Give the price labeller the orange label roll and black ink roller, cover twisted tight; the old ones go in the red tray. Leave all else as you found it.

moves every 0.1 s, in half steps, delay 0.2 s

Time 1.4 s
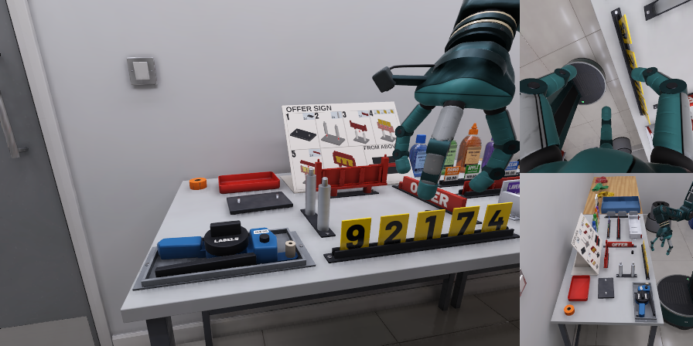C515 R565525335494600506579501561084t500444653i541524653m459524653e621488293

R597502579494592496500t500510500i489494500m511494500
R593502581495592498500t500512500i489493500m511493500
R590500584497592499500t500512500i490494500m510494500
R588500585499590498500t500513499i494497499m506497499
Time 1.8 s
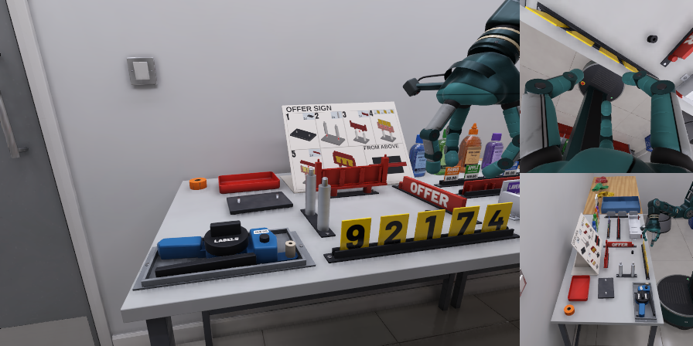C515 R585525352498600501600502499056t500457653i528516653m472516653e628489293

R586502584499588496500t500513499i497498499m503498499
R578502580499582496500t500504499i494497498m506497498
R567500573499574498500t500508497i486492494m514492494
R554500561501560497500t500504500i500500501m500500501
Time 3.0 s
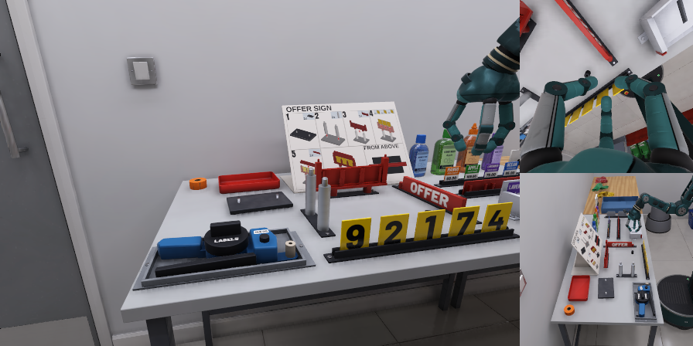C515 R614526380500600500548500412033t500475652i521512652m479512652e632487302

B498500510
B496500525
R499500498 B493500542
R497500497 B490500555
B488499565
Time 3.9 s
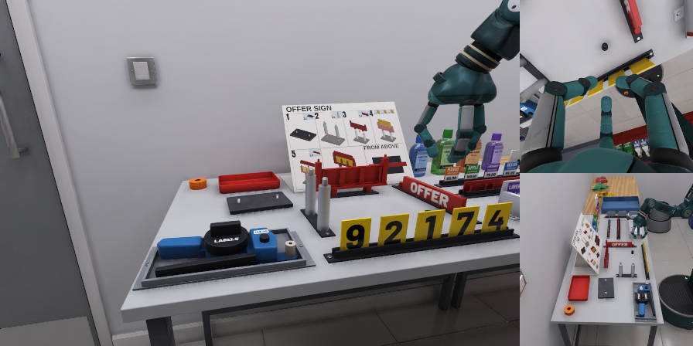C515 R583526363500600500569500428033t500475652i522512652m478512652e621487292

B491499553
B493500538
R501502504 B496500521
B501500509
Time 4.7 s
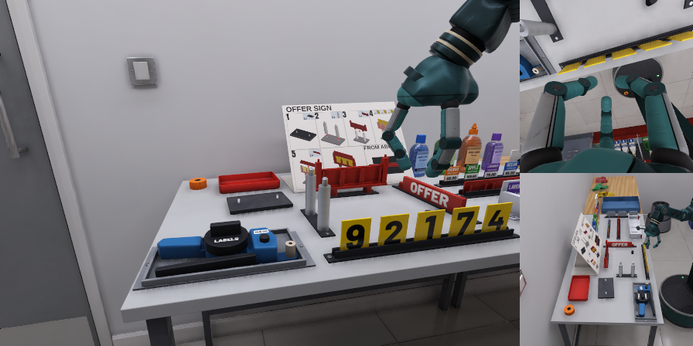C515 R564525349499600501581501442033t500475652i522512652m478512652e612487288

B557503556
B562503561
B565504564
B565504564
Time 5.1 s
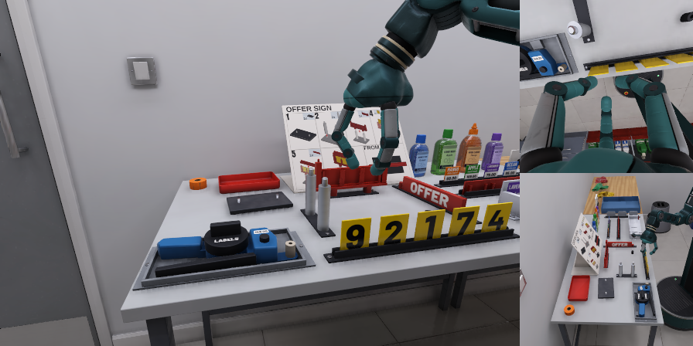C515 R537526354500600500589500454033t500475652i522512652m478512652e593487301

B562504560
B557503554
B548502547
B537502536
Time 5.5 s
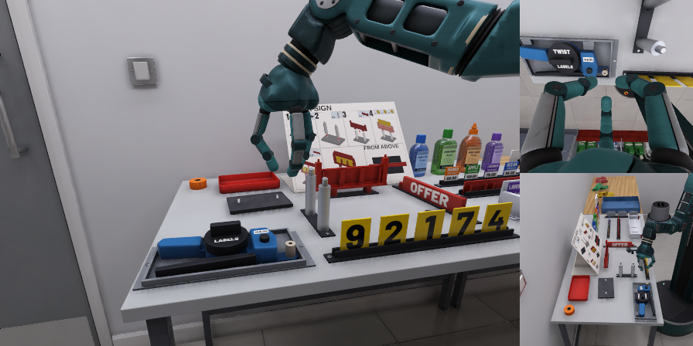C515 R503526355500600500596500471033t500475652i522512652m478512652e568487313

B525501525
B512501511
R508494499
hold
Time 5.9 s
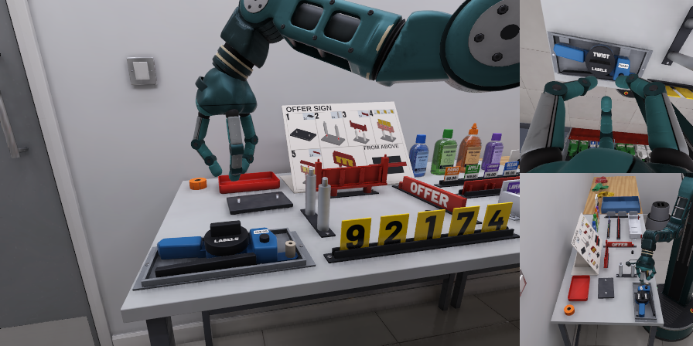C515 R484526353500600500598500481033t500475652i522512652m478512652e556487316

hold
hold
R496504501
hold
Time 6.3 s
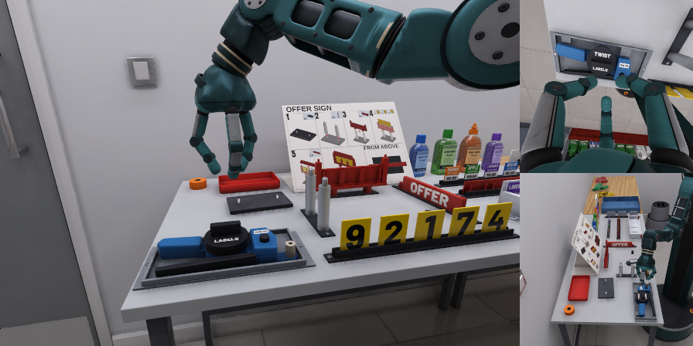C515 R486525353499600500598501481033t500475652i522512652m478512652e557487316

hold
hold
R502510499
R499526503
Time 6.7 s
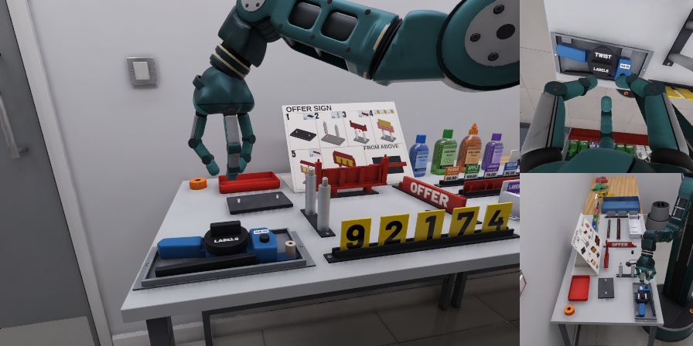C515 R485526353500600500598500481033t500475652i522512652m478512652e557487316

R496548506
R494566507
R496578506
R496580506
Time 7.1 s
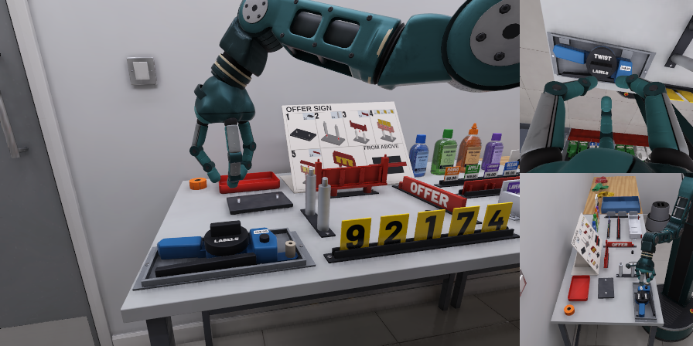C515 R485535354500600500598500481033t500475652i522512652m478512652e558487316

R498570505
R499556503
R499542503
R500532500500496500500
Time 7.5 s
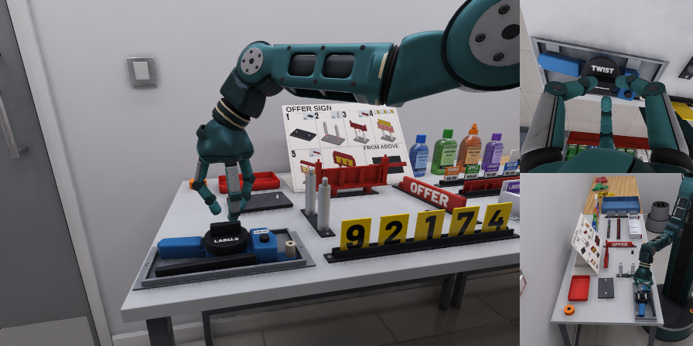C515 R484548355500600500598500481033t500475652i522512652m478512652e557487316

R498516501500484500500
R496504501501468502500
R495498504501448502500
R493498505500430500500
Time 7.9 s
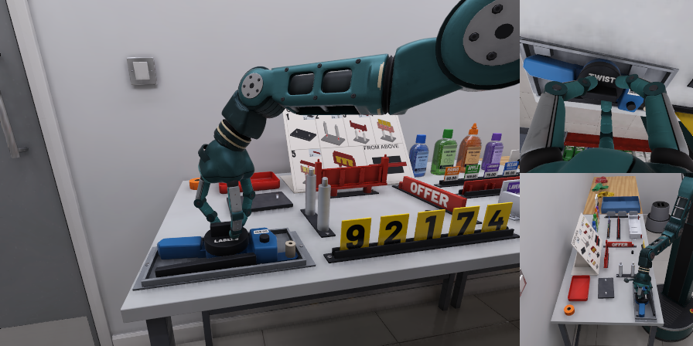C515 R484554355500600500599500489033t500475652i522512652m478512652e556487318

R491500503500412500500
R492500501500400500500m504498499
R490500497500394500500t500497501m506497499
R490500495500392500500t500497501m507496498
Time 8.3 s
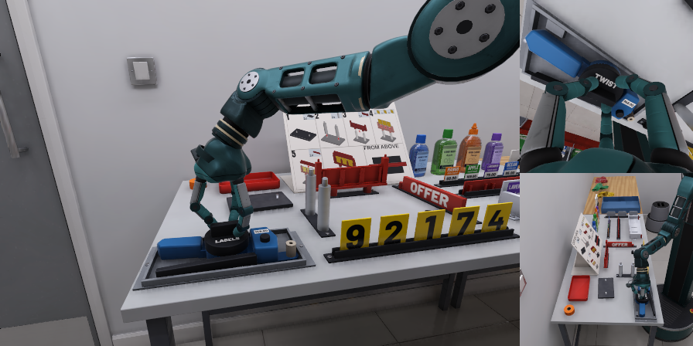C515 R482554356500600500588500548035t500477652i522512652m474515653e549482325

R490500495501392502500t500497501
R490500495503392503500m505497499
R491498493506394504500m505497499
R492498490508394505500
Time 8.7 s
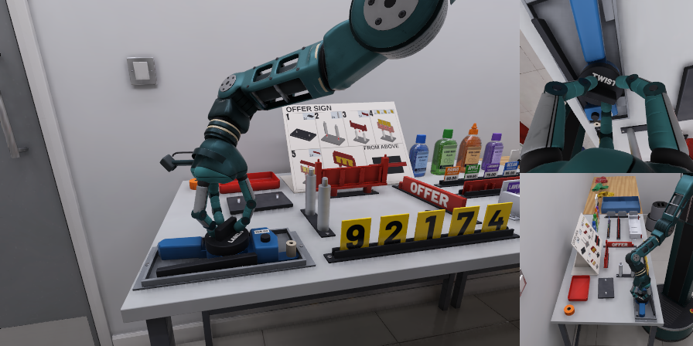C515 R481554355499600500538500592034t500475653i522512652m477513653e535471335

R495500487511394507500
R498500488511394507500t500500501
R500500487512394504500t500500501m505497498
R502502489513394500500t500501500
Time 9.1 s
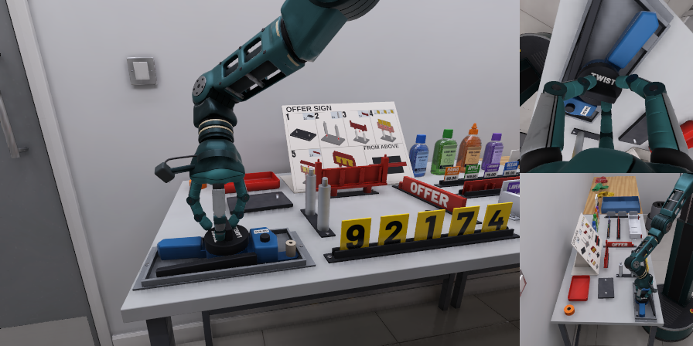C515 R479553353493600504464494593035t500474653i522512652m478513653e523459337

R503504490511394496500m505497497
R504504492509394495500e485502465
R504504494505394492500m506497497
R505502496505396490500
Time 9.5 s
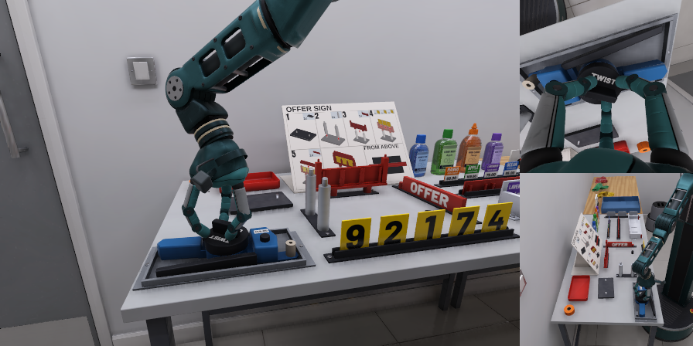C515 R480553350491600503406491533034t500475653i522512652m477513653e519458331

R505502496505394490500
R508502497503392490500
R508500499502394493500
R509500501501394497500
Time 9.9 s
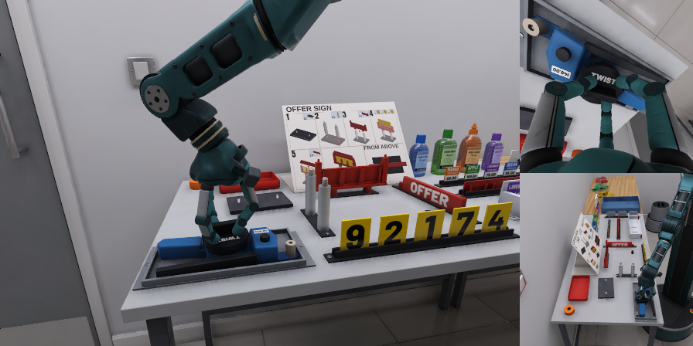C515 R482553350497600500405497468034t500474653i522512652m479512652e523466322

R510502505503392501500t500501499
R510500505503392501500
R509500507503394501500
R508500510501394502500t500502499m503498499
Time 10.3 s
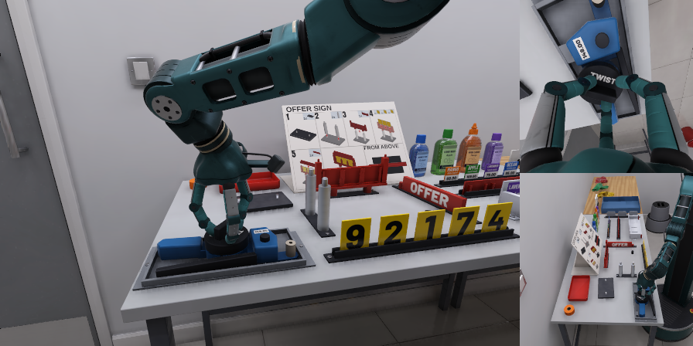C515 R484553350500600499453499412033t500474653i522512652m480512652e538479315

R506500511501400504500
R503500509501410504500m503499500
R501500508503428503500
R500500506503446501500t500502500m502499500
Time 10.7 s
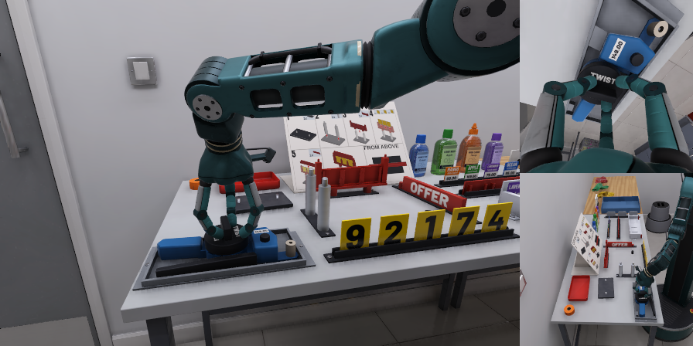C515 R485553352500600499531499405033t500474652i522512652m480512652e552486313

R499500504501470502500
hold
hold
Rm502499499
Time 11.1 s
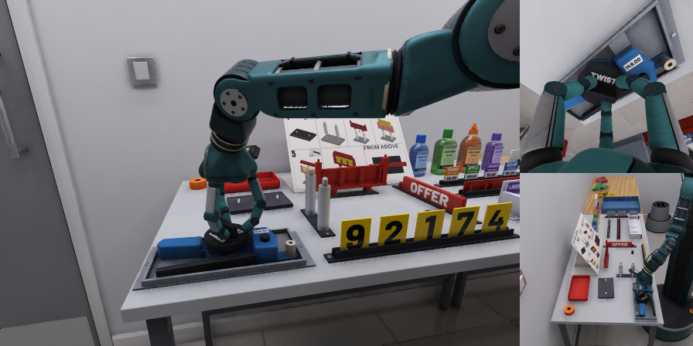C515 R485553353499600500554500416033t500475653i522512652m479512652e556487312

R500500500500502500500t500499500i502501500m499500500
R499500498500518500500t500497500i503502500m497501500
R498500494500538500500t500496500
R497500492499566498500m497502500
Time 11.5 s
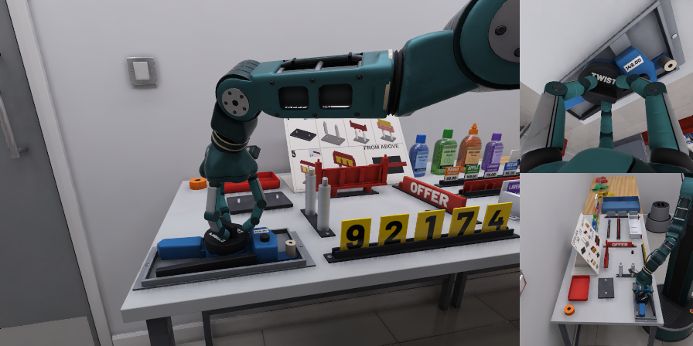C515 R485553353499600500550500413035t500474653i523513652m478513652e555487312

R497500491499586498500
R495500491500600500500
R492500490500604500500
R491498493500604500500
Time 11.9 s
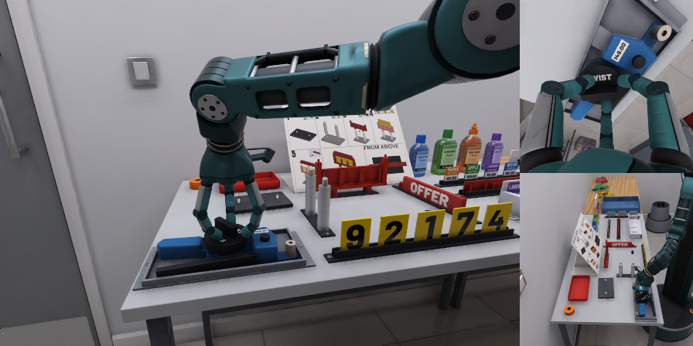C515 R485553351499600500485500401041t500471653i525514652m475514652e546484313

R490498495499596498500t500503500i498499500m502499500
R486500507499576498500t500503499i496498499m504498499
R484500514500554500500t500502500i498499500m502499500
R489500510500530500500t500506500i495497500m505497500
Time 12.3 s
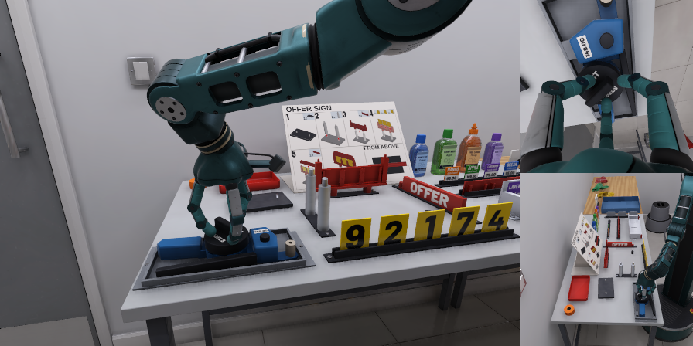C515 R482553350500600500434500425037t500473652i523513652m477513652e530474318

Rt500509500m503498500
R500500500t500505500i496498500m504498500
Rt500504500i496498500m504498500
Rt500499500i496498500m504498500
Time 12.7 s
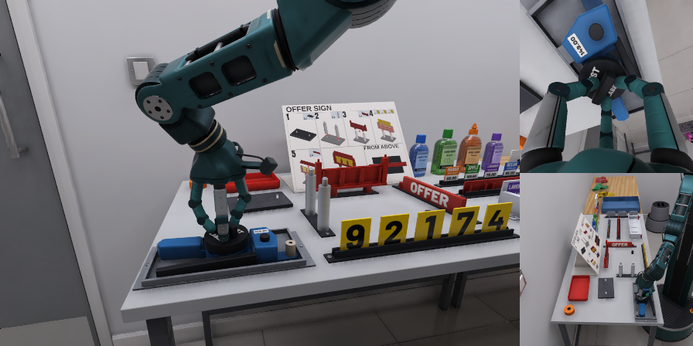C515 R481553352500600500425500434025t500480653i518511652m481511652e525469321

Rt500501500i499499500m501500500
Rt500505498i496498498m504498498
Rt500509497i493496496m508496496
Rt500510496i491495495m509495495
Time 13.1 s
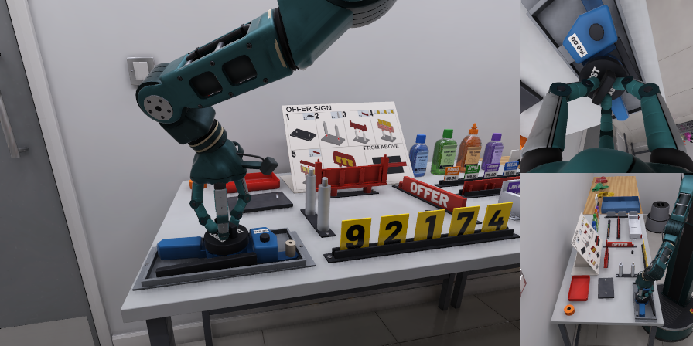C515 R481553352500600500425500434021t500480653i515509652m484509652e525469321

Ri493496496
Rt500510496i493496497m508495496
hold
R500498500500492500500
R500500500500480500500
R502500499500462500500
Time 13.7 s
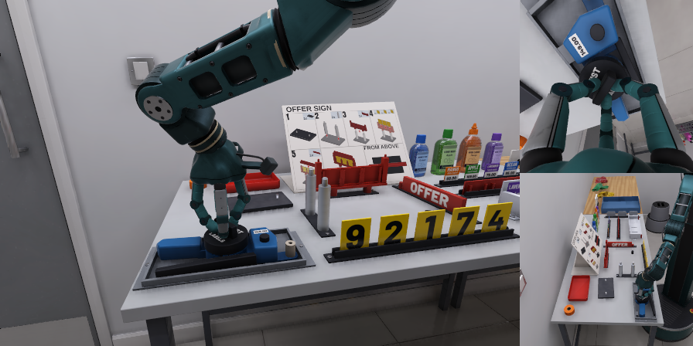C515 R481553352500600500425500434016t500482652i513507651m486508651e525469320

R504500499500448500500m505497498
R504500499500432500500
R504500499500418500500
R506500498501412502500t500509496i495496497m504497498
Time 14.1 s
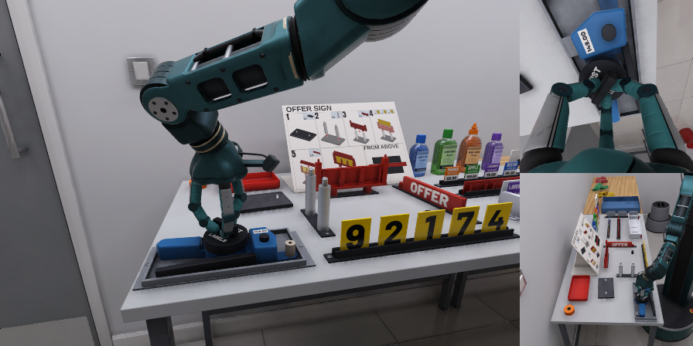C515 R481553351500600500448500414015t500481653i513507651m487508651e533476317

R506500498501412502500i496496497m503497498
R504500501500420500500i496496497m503497498
R504500501500430500500t500509496i496496498m503497498
R503500501500446500500i496496498m503497498
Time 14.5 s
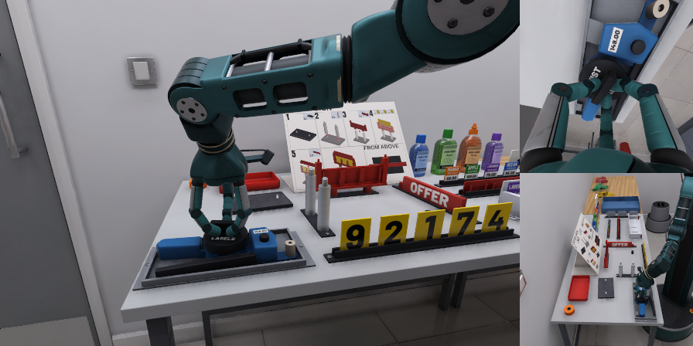C515 R482553351500600500507500400015t500481653i513507651m487507651e546484313

R503500501500462500500i496496498m503497498
R501494502500480500500i496496497m503497498
R502486499i496496497m503497498
R500470500i496495498m503496499
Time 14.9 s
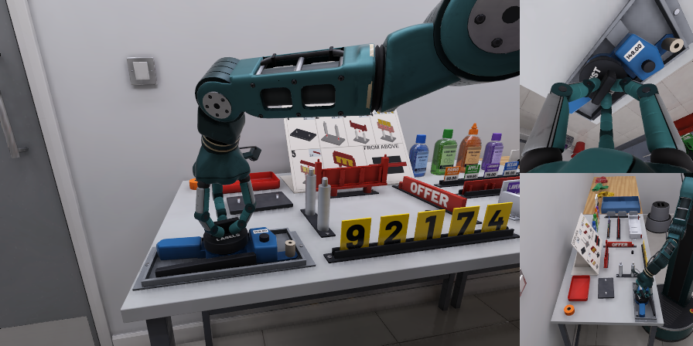C515 R483553351500600500542500409015t500481653i512507651m487508651e552486313

R500460500t500510496i496495498m503496498
R500458500i496495498m504496498
R502468499i496495498m503496498
R502482499i497495498m502496499
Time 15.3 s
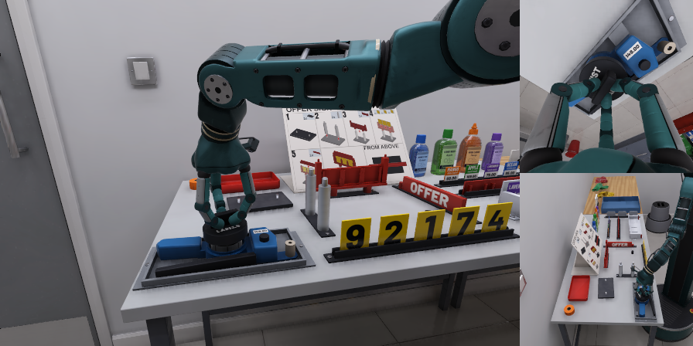C515 R483546351500600500542500409015t500481653i512507651m487507651e552486312

R500494500t500509496i498495498m502497499
Ri498496498m501497499
Rt500508496i499496498m501497499
Ri499496498m500497499
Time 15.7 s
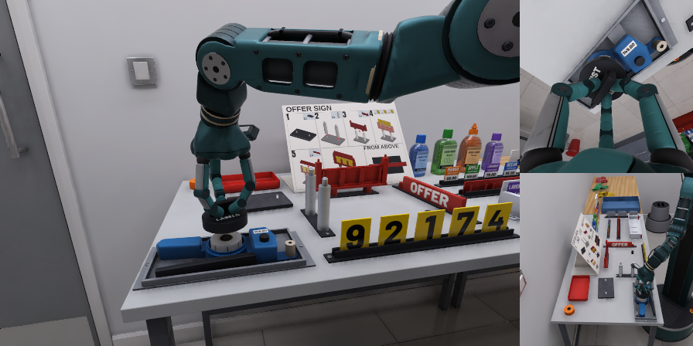C515 R483543351500600500542500409016t500481653i512507651m487508651e552486312

R496500508500498500500i499496499m500497499
R492500518500494500500t500510495i498495498m502496498
R483500536500490500500t500511495i496494498m503495498
R475502554500486500500i496494497m503495498
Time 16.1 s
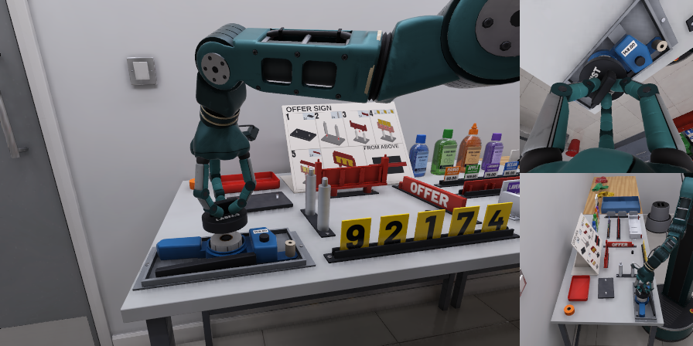C515 R482543353500600500544500410016t500481652i513507651m487508651e551486313

R468508569500482500500i496494497m503495498
R462514578501478502500i497494497m503495498
R465520573501480502500i497494497m503495498
R471526562501484502500i497494497m503495498
